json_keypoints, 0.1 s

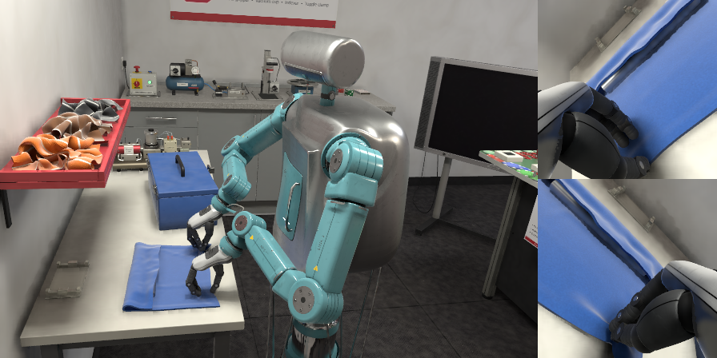R 355 -124 30, 1 0 -100, 100 -2 1, 0, tips 14 40 124, 21 44 123, 5 49 125. L 353 77 17, 1 0 -100, -100 1 -1, 22, tips 15 -28 124, 21 -65 125, 4 -66 125. Base. Camera 441 1133 768, -21 -91 -37, -98 20 6
{"right": {"points": [354.2, -123.5, 149.6, 345.4, -123.9, 29.5, 365.4, -124.3, 29.7], "thumb": [13.8, 40.4, 124.4], "index": [21.4, 44.1, 123.4], "middle": [4.5, 49.0, 125.3]}, "left": {"points": [351.6, 76.7, 136.5, 332.2, 77.2, 16.2, 374.6, 76.9, 16.8], "thumb": [15.0, -28.1, 124.1], "index": [20.8, -65.1, 124.6], "middle": [4.2, -65.9, 125.2]}, "base": [0.0, 0.0, 0.000]}

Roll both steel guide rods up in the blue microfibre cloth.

{"right": {"points": [354.3, -123.5, 149.6, 345.3, -123.9, 29.5, 365.6, -124.3, 29.7], "thumb": [17.3, 60.1, 116.3], "index": [19.3, 34.8, 118.5], "middle": [4.9, 42.6, 122.0]}, "left": {"points": [351.7, 76.7, 134.6, 333.8, 77.2, 14.3, 372.8, 76.9, 14.9], "thumb": [15.8, -29.9, 123.4], "index": [20.8, -62.3, 124.4], "middle": [4.2, -64.7, 124.9]}, "base": [0.2, 0.0, 0.000]}
